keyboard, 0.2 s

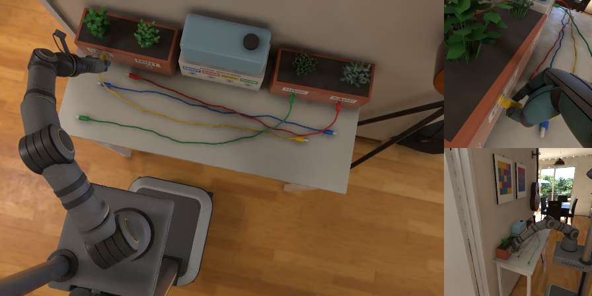R -361 1088 429, -6 86 50, 95 20 -23, 2, tips 11 30 103, 13 52 105, 5 38 53. Base. Camera 1138, 2 99 14, 100 -2 0

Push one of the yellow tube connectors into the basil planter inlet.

> x2
